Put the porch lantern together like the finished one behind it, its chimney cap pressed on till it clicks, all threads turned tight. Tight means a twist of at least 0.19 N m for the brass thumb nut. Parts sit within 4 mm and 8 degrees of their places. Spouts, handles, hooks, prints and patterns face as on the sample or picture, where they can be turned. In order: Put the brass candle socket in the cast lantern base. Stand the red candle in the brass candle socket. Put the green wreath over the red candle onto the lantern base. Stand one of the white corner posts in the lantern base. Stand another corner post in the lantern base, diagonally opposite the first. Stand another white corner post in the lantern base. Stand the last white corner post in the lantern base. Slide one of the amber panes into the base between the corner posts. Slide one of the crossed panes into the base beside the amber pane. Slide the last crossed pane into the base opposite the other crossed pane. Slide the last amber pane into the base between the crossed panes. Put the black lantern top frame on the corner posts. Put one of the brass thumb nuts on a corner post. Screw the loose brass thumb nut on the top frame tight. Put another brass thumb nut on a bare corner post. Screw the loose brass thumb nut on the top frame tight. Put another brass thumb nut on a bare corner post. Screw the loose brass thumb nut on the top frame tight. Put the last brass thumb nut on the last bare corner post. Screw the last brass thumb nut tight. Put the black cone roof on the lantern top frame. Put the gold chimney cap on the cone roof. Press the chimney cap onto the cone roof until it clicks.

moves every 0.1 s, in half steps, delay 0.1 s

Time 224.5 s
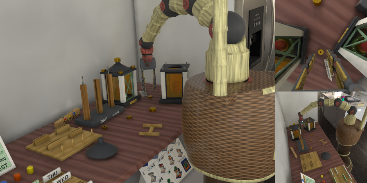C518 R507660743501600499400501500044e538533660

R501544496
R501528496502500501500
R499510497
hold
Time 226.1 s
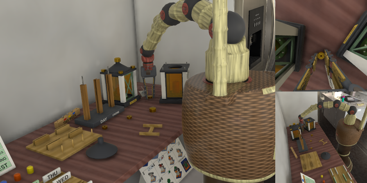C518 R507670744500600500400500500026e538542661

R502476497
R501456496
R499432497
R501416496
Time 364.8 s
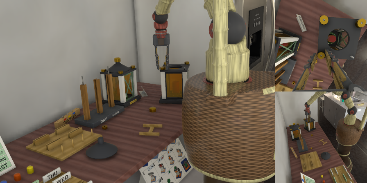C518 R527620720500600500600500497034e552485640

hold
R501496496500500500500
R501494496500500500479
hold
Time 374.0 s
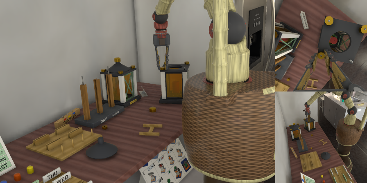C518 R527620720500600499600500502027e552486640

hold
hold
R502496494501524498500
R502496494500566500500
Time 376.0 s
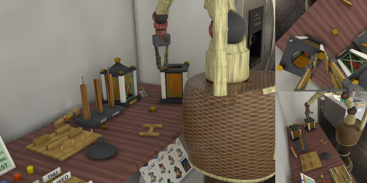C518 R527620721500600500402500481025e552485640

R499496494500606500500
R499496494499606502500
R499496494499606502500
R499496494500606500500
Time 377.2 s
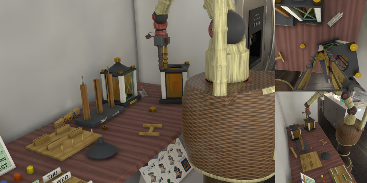C518 R527620721500600500555500584026e552485640

hold
hold
hold
hold
hold
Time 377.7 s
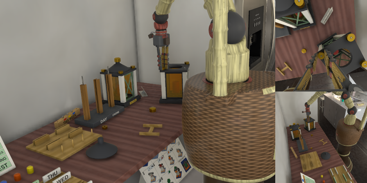C518 R527620720500600500570500571025e552485640

R501496496498516499500
R501496496498530499500
R501496496500536500500
R502496494500534500500
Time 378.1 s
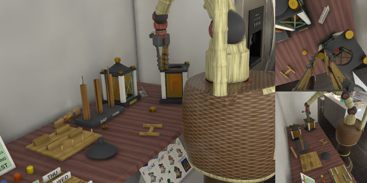C518 R527620720500600500579500562025e552486640

R503496495500522500500
hold
hold
hold
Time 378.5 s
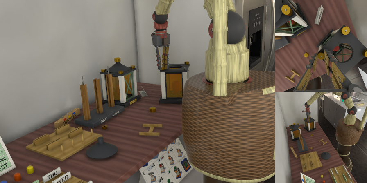C518 R527620721500600500586500551025e552485640

hold
hold
R502496494500502500516
hold
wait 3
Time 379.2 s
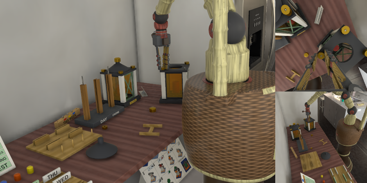C518 R527620720500600500586500551031e552485640

hold
hold
hold
hold
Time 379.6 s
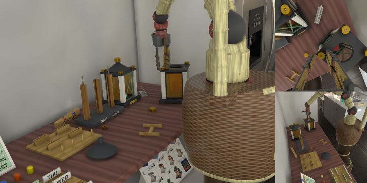C518 R527621720500600500586500550041e552486640

hold
R501478496
R499456494500498500500
R490434486500494500500
R479428474500488500500
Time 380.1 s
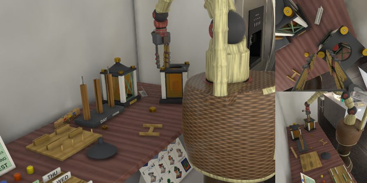C518 R527616720500600500586500551041e552483639

R462454457500476500500
R447492444498466499500
R439516436498464499500
R439516441500464500500
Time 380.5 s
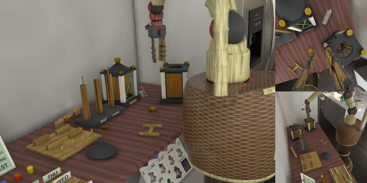C518 R519608712500600500576500565041e549476631

R441514437500462500500
R442514436500462500500
R442514436499464502500
R441514437499464502500
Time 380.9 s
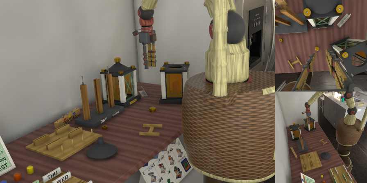C518 R506612699501600500555499583041e543475626

R441516437500464500500
R441516437500462500500
R438514438499462502500
R441514437499464502500
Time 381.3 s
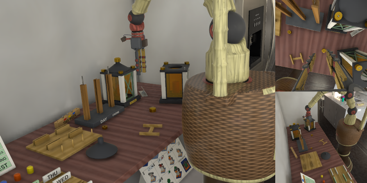C518 R493616686501600500530499595041e536475621

R441514437499464502500
R441514437500464500500
R443514439500464500500
R443516439499464502500
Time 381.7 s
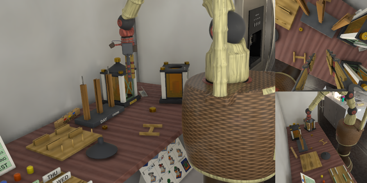C518 R480620673501600500503500600041e528476615

R442516440499462502500
R442514440499462502500
R443514439499464502500
R443516439499464502500
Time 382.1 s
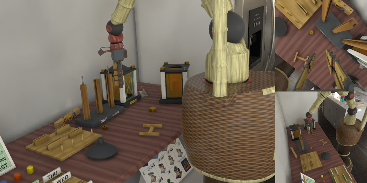C518 R467624660501600500475500597041e520478610

R443516439500464500500
R443516441500464500500
R445524442499464502500
R450540446499466502500
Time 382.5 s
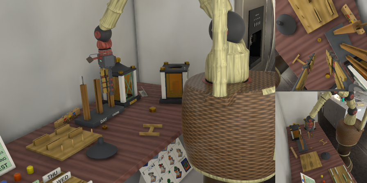C518 R454628646501600501449500586041e512481604

R468568466499478502500
R487594486499492502500
R501602498499498502500
R503592502
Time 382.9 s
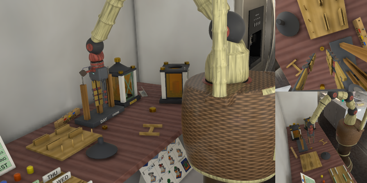C518 R446643638501600500435501576041e503491603

R503570502
R506546499
R504518501
R504502501
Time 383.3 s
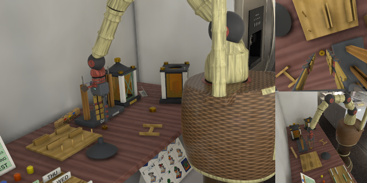C518 R446659638501600500435501576041e497503606

hold
hold
hold
hold
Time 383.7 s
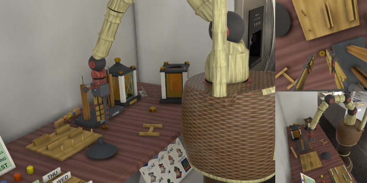C518 R446660638501600500435500576041e497503607

hold
R505496503
hold
hold
hold
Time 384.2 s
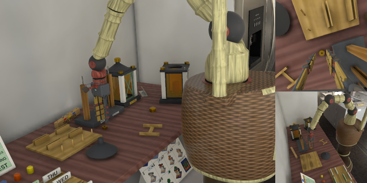C518 R446660639501600500435500576041e498503607

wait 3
R504510508
R505522511
R506534509
R502536504
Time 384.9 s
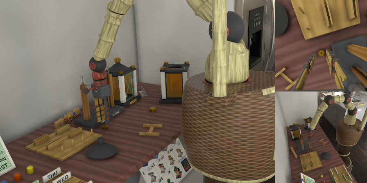C518 R446663640501600500435500576041e497506608

R504532501
R502520501
R502508501
hold
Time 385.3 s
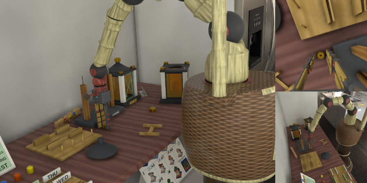C518 R446670640501600500435501576041e495512610

R503496499
hold
R503498499500500500472
hold
hold
